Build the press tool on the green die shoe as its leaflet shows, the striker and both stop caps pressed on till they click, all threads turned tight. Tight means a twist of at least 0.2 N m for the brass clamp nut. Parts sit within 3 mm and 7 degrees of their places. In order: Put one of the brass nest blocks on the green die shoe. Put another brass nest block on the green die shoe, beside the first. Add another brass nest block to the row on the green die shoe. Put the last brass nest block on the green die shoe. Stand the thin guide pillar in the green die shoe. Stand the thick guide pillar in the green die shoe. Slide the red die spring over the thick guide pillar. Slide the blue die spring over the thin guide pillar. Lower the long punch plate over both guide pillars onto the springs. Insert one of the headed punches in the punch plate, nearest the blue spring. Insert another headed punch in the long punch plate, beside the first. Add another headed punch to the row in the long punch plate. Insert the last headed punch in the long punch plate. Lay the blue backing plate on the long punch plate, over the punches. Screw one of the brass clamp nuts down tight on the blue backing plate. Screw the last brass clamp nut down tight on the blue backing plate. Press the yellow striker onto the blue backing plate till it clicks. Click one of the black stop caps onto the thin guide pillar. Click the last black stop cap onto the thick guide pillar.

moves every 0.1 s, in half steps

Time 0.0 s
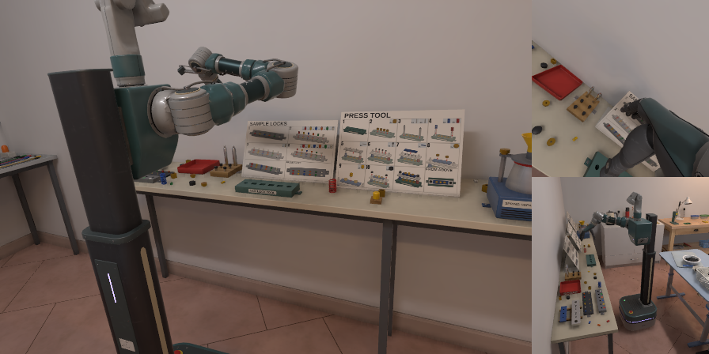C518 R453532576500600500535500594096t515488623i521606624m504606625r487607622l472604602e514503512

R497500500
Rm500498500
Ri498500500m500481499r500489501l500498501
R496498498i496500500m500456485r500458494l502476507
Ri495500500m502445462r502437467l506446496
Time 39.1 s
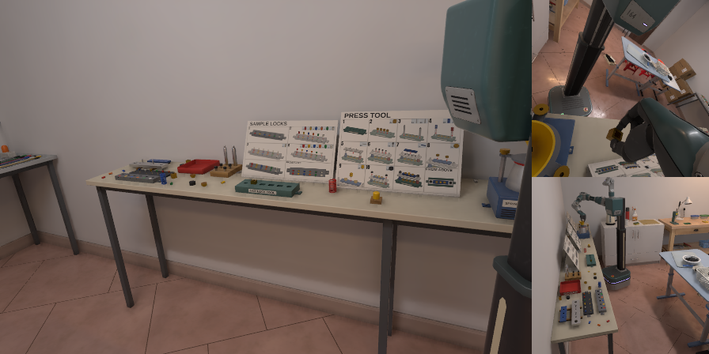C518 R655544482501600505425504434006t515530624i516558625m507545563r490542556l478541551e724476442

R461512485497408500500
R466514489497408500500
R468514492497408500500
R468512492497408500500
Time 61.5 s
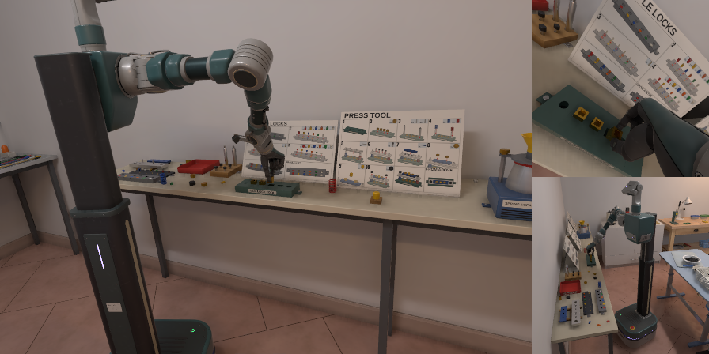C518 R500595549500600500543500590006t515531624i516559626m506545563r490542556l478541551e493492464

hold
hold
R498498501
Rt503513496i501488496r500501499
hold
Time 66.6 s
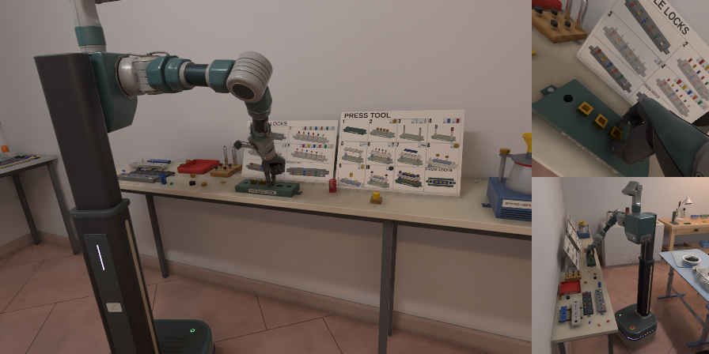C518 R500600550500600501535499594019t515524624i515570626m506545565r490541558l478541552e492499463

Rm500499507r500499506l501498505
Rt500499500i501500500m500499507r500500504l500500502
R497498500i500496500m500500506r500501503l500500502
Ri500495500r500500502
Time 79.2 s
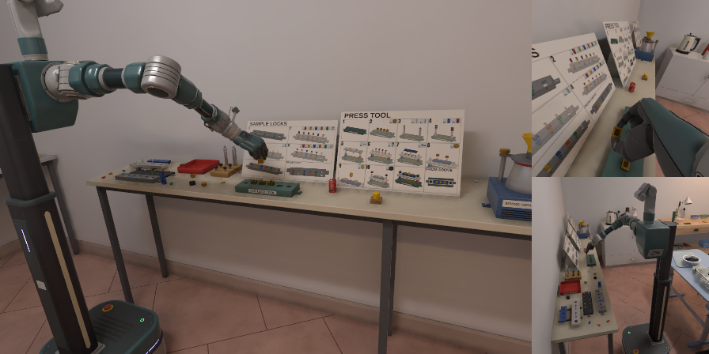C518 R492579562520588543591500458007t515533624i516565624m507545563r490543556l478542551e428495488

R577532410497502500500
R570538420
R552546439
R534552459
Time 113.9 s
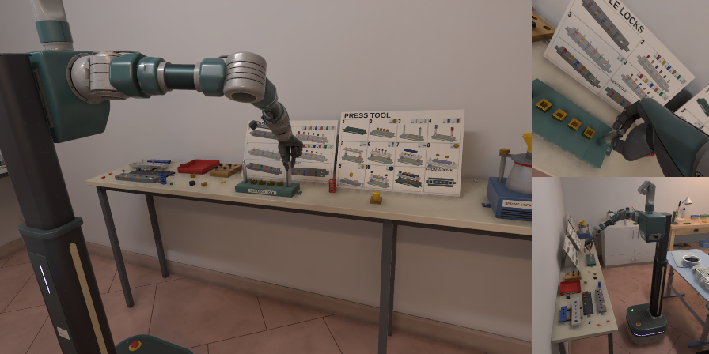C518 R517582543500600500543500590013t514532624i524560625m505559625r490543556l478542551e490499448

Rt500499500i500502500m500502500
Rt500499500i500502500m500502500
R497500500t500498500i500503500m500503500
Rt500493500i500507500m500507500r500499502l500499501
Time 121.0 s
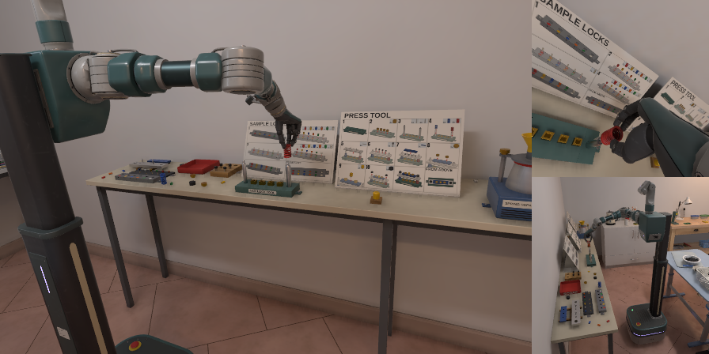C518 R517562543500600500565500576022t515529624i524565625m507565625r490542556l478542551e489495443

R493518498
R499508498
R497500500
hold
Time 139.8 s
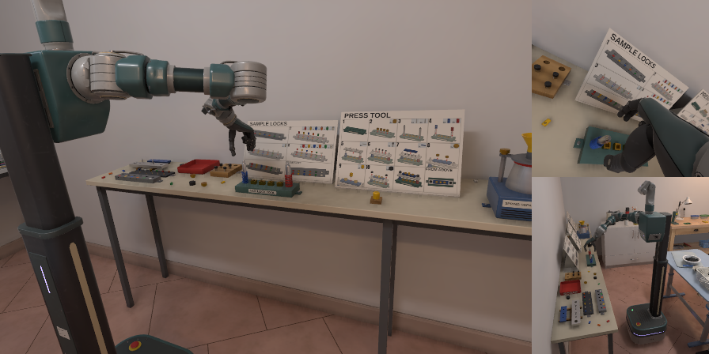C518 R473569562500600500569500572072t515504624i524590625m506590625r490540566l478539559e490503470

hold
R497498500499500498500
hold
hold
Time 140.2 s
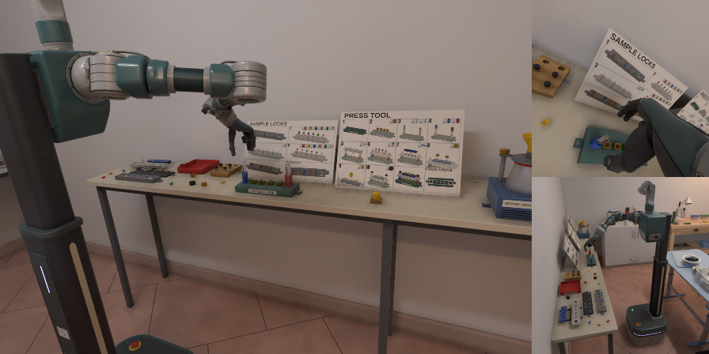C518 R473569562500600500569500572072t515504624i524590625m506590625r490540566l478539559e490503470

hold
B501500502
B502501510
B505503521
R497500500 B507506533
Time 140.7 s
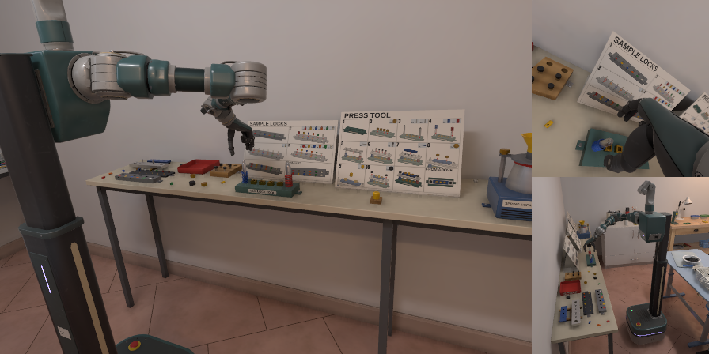C518 R471569566500600500568500574072t515504624i524590625m506590625r490540566l478539559e490503474

B510508544
B512509554
B514510562
B515511569
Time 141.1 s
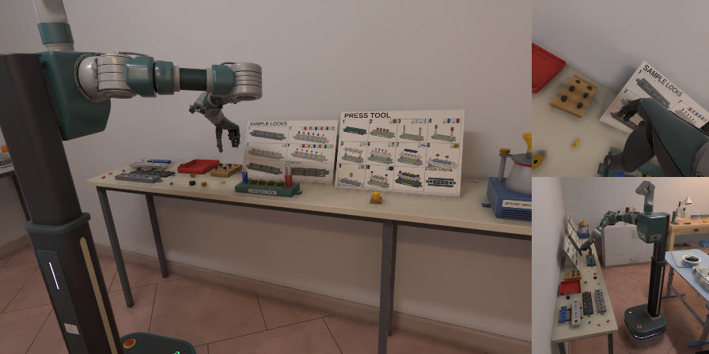C518 R454569586500600500556500583072t515504624i524590625m506590625r490540566l478539559e486503498

B517513576
B518514581
B518515584
B518515586
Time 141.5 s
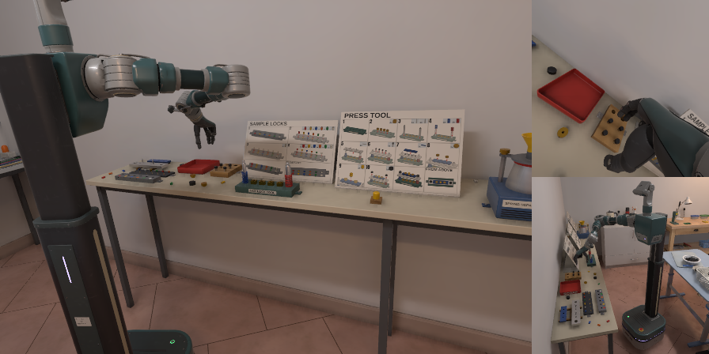C518 R423569612500600500537500593072t515504624i524590625m506590625r490540566l478539559e474503533

B519515586
B519514584
B518513581
B516513577
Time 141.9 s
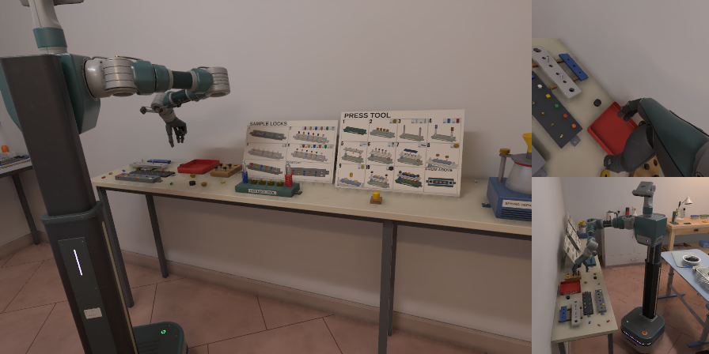C518 R385569631500600500514500599072t515504624i524590625m506590625r490540566l478539559e453503566

B515512570
B513511562
B512509554
B510507544
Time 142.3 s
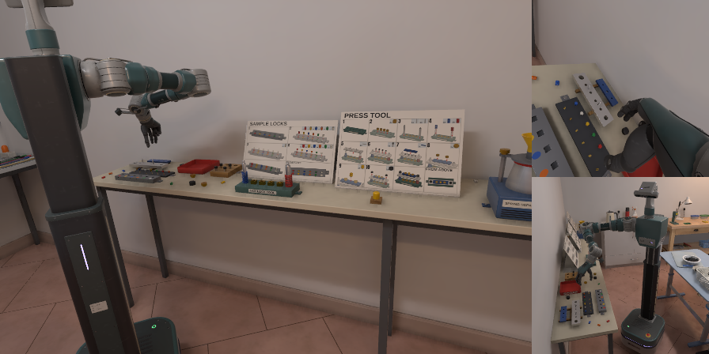C518 R352569639500600500496500600072t515504624i524590625m506590625r490540566l478539559e431503587

B508505533
B505503522
B502501511
hold
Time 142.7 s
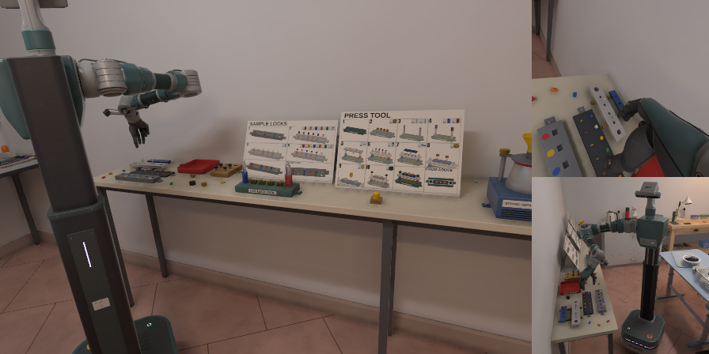C518 R340569641500600500489500599072t515504624i524590625m506590625r490540566l478539559e422503595

hold
hold
hold
R494504515500508500500
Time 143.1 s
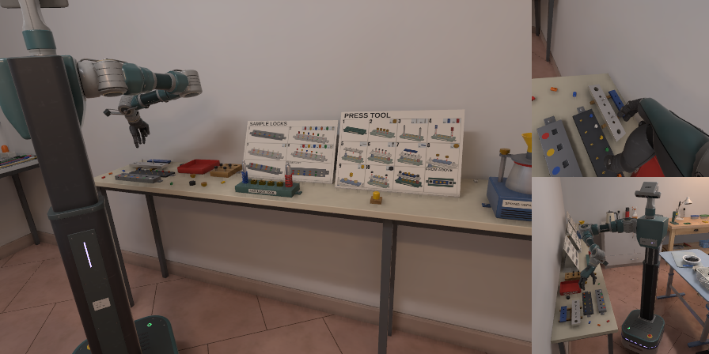C518 R340569641500600500489500599072t515504624i524590625m506590625r490540566l478539559e422503595

R492508532500516500500
R486520557500528500500
R482530578500538500500
R477546594502548499500
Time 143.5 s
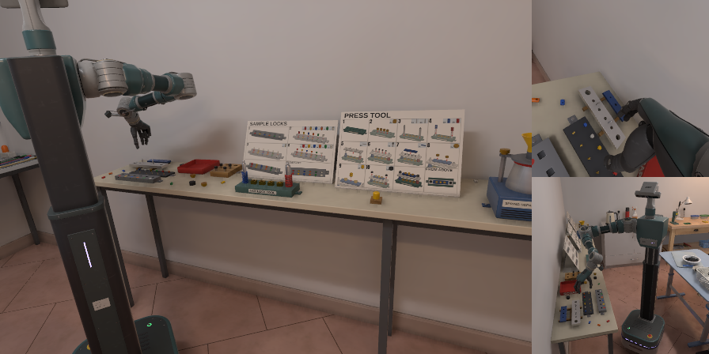C518 R338573652500600499506501600072t515504624i524590625m506590625r490540566l478539559e413506600

R477558597502552499500
R479568580503546500500
R486570559503538500500
R494566535503524500500
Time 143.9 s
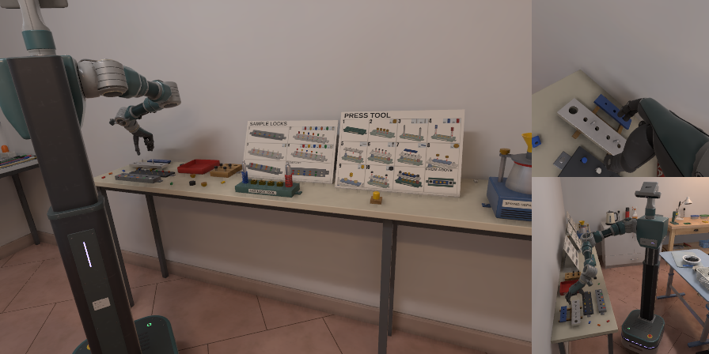C518 R334586669500600499537501593072t515504624i524590625m506590625r490540566l478539559e394514605

R498558517503514500500
R499544506
R499532498502502499500
hold
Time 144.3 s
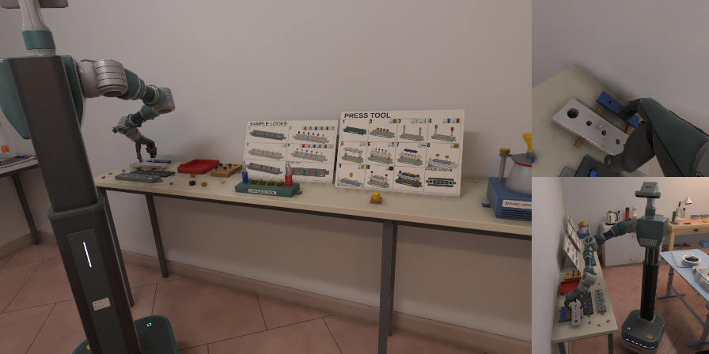C518 R333595672500600500543500590072t515504624i524590625m506590625r490540566l478539559e389518605

hold
R500498497
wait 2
R499498498
R499500498t500504500i500498500m500497500
R499506498t500506500i500495500m500495500
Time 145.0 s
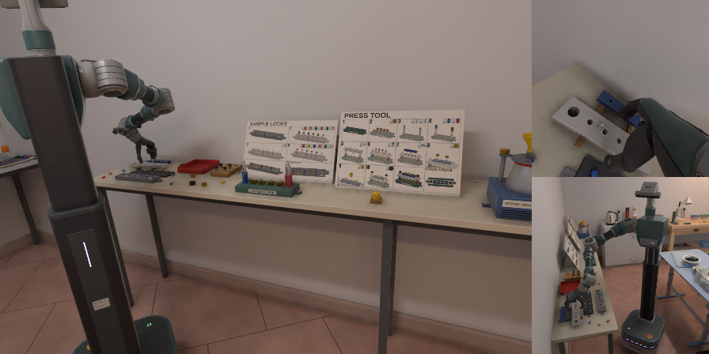C518 R333597671500600500543500590071t515504624i524590625m506590625r490540566l478539559e388519605

R500514497t500506500
R500522497t500506500i500495500m500495500
R500526497500498500500t500505500i500495500m500495500
R500522497t499504500i500495500m500495500
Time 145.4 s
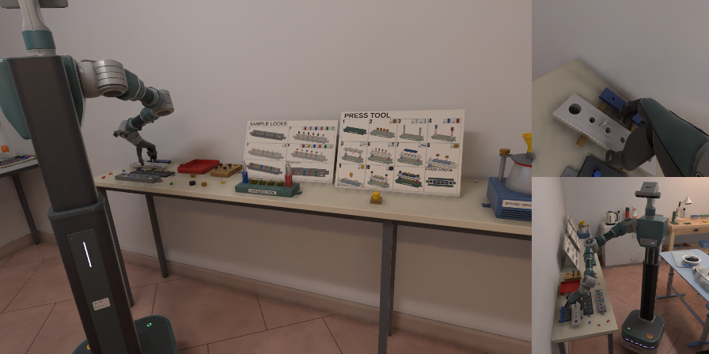C518 R333601672500600500543500590057t516512624i524583625m506583625r490540566l478539559e387521604

R500516497t499504500i500495500m500495500
Rt500504500i500495500m500496500
R500502497t500504500i500495500m500496500
Rt500504500i500498500m500498500
Rt501518498i499492499m500493499r500500498l501500498
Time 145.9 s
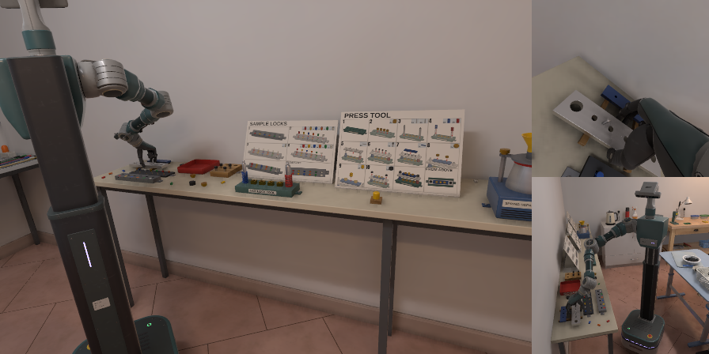C518 R334603672500600500542500591049t515514624i524578626m506579625r490540566l478539559e386522604

Rt502531493i499486498m500487497r500500497
Rt503534491i499483497m500484496l501500497
Rt503535490i498481496m500482495r500500497
Ri498481496r500500497l500500498
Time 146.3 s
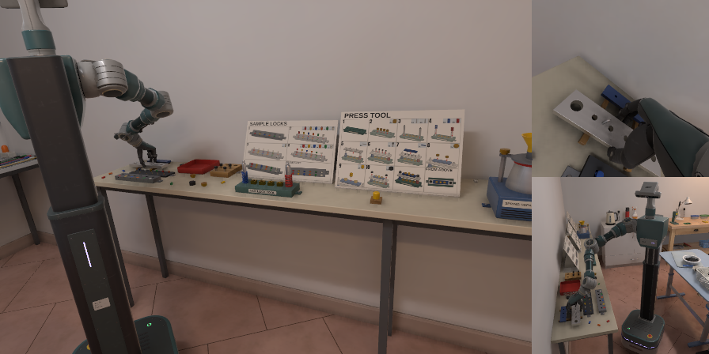C518 R334603671500600500542500591046t515517624i524578625m506578625r490540563l479539557e386522604

Rr500500497l500500498
Rr500500497l500500498
hold
Rr500501497l500501498
hold
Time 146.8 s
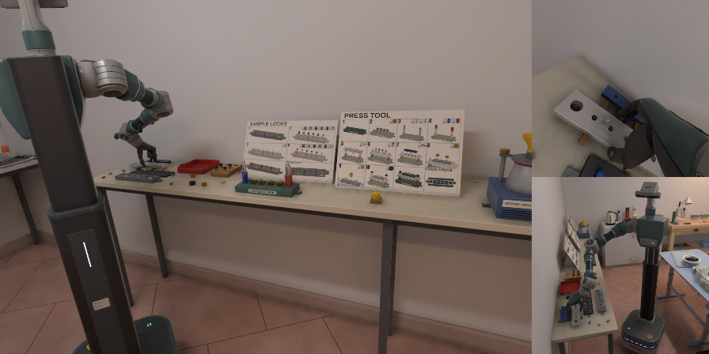C518 R334603671500600500542500591046t515517625i524577625m506578625r490540558l479540553e386522604

R499488498
R500470497500502500500r499501499l500501498
R504450482501512502500
R510434454503524500500
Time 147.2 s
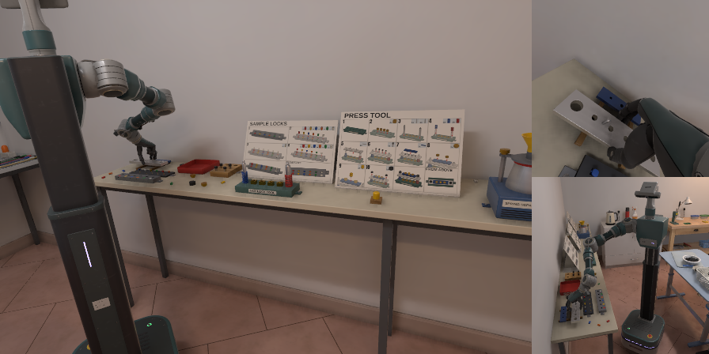C518 R335597670500600500547501588046t515517625i524578625m506578625r490541557l478541551e388520604

R520434421502538499500r500501499
R532444394500548500500
R538462376500556500500
R542476368500562500500
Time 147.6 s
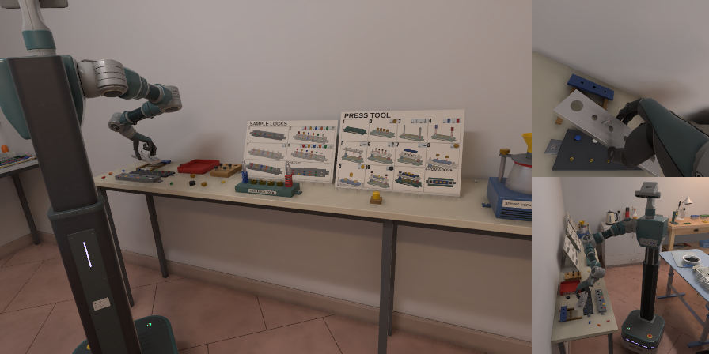C518 R341588649499600501574500568046t515517625i524578625m507578625r490542556l478541551e397517603

R541484367499564498500e524502492
R539490365497564500500e517484499
R541492367497564500500e516466505
R541496367497564500500e513458507
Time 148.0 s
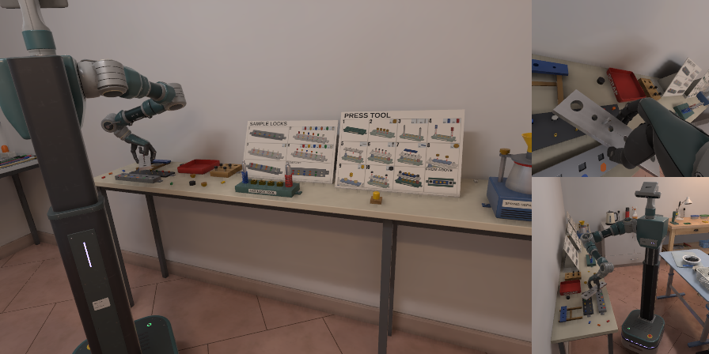C518 R350587623499600501596500530046t515517625i524578625m506578625r490542556l478541551e402515602

R542500366499562498500e512460506
R542502366499560498500e509458505
R540504370497556500500e512462503
R537502382497548500500e520478497
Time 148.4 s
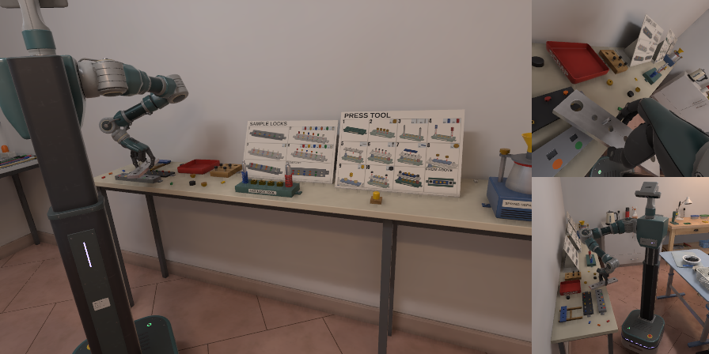C518 R358588597500600501600501490046t515517625i524577625m506578625r490542556l478541551e404507603

R531504397497538500500e523502490
R526504413497530500500
R520504434497520500500
R512500453
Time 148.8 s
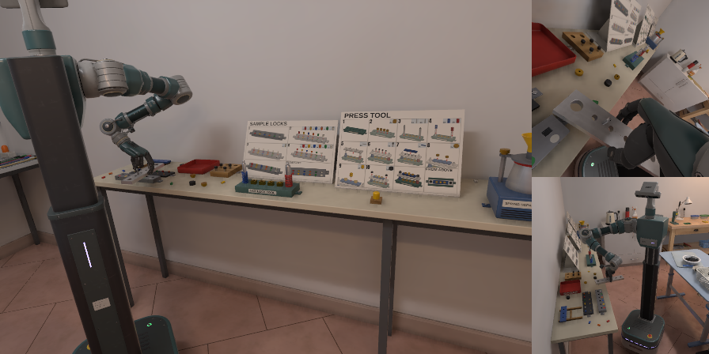C518 R363589582500600500596500472046t515517625i524578625m507578625r490542556l478541551e408508601

R506498472500502500500
R502498486
hold
hold
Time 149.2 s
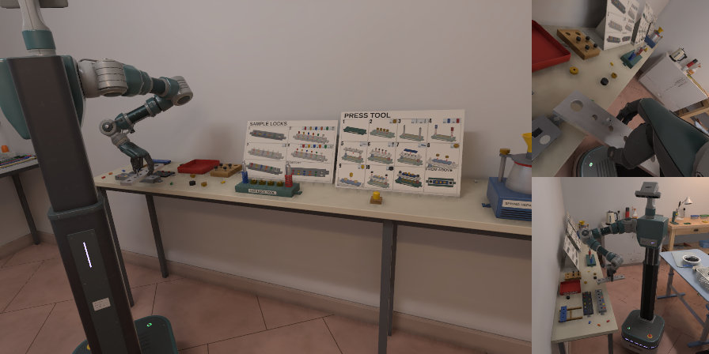C518 R364589579500600500596500472046t515517625i524577625m507578625r490542556l478541551e409509601

hold
R499496498
B500500499
B499499494
B498496485
B497494473
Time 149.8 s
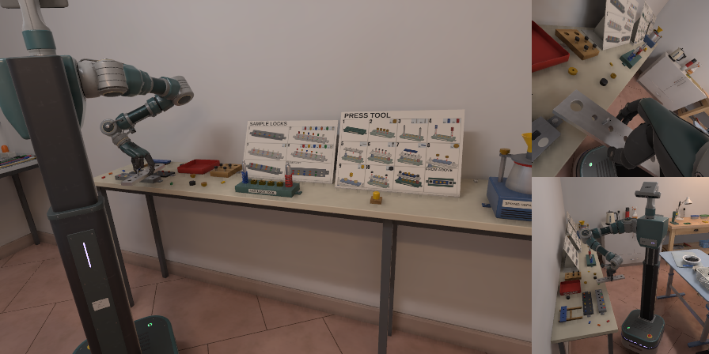C518 R366589579500600500596500471046t515517625i524577625m507578625r490542556l478541551e411509600

B495491461
B494489451
B493486442
B492485434
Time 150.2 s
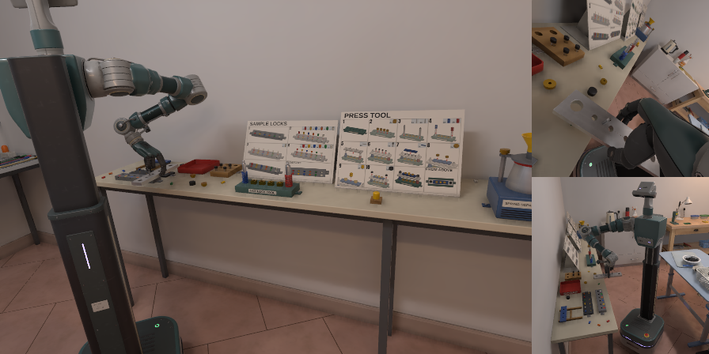C518 R381589575500600500591500459046t515517625i524577625m507578625r490542556l478541551e429509590

B490484426
B489483421
B489481417
B489481415
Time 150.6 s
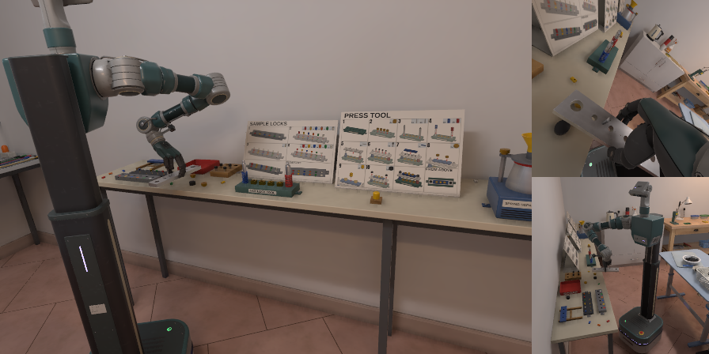C518 R406589564500600500580500440046t515517625i524577625m507578625r490542556l478541551e456509568

B489481414
B489481415
B490482418
B490483422
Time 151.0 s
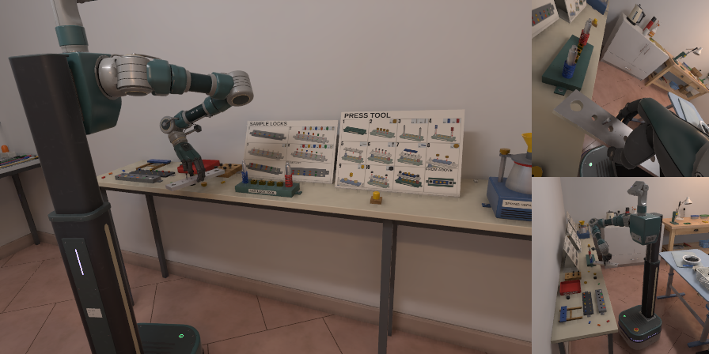C518 R430589546500600500564500423046t515517625i524578625m507578625r490542556l478541551e479509539

B491484428
B491485435
B493487443
B494489453
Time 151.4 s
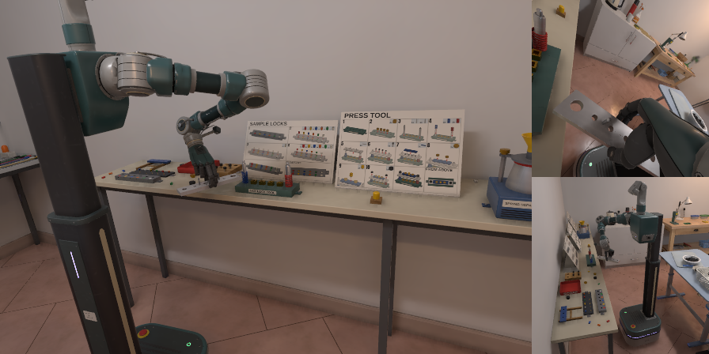C518 R445589528500600500548500412046t515517625i524578625m507578625r490542556l478541551e492509512

B496492463
B497494475
B499497486
hold
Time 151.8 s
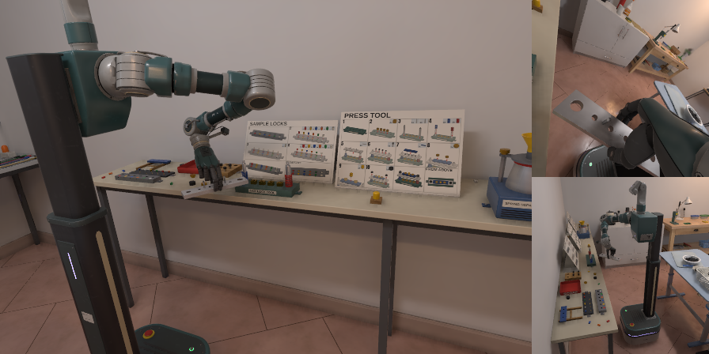C518 R450589520500600500541500409046t515517625i524578625m507578625r490542556l478541551e496509500

hold
hold
hold
hold
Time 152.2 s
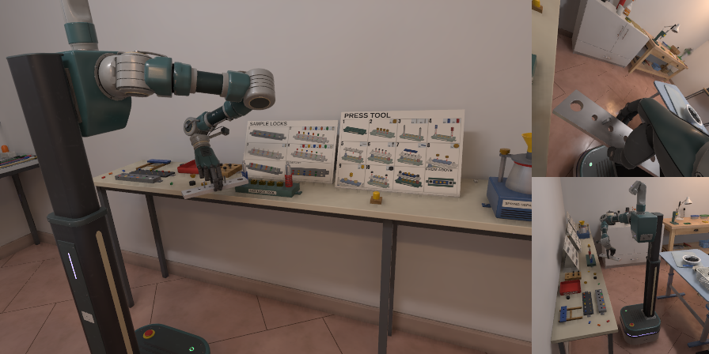C518 R450589521500600500541500409046t515517625i524577625m507578625r490542556l478541551e496509500

R512488509500508500500
R530478522500518500500
R555462541500534500500t504535490m499482495r500501499
R575452551500546500500
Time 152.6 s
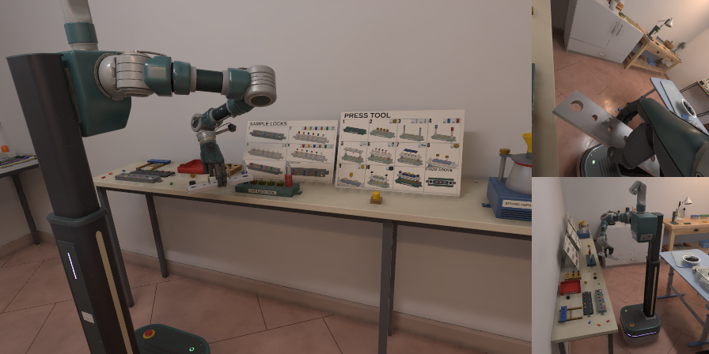C518 R456585524500600500530500404046t515517625i524578625m506578625r490542556l478541551e497506496

R593442564502556499500
R600442569502562499500
R601442571499564498500
R597448569499560498500
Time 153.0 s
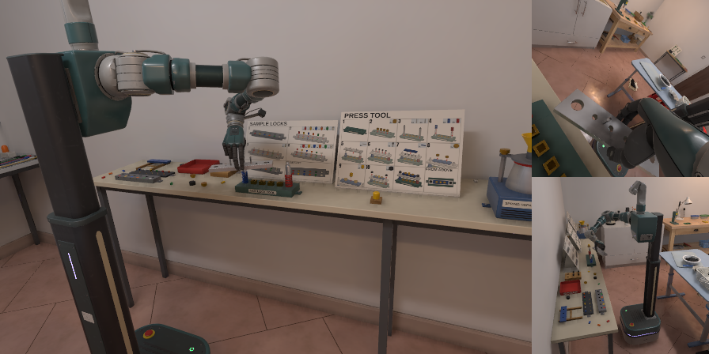C518 R476574538500600500488500401046t516517625i524577625m506577625r490543556l478541551e499500492

R586458562502550499500
R573470552502538499500e495488526
R555490538502526499500
R539504528500514497500
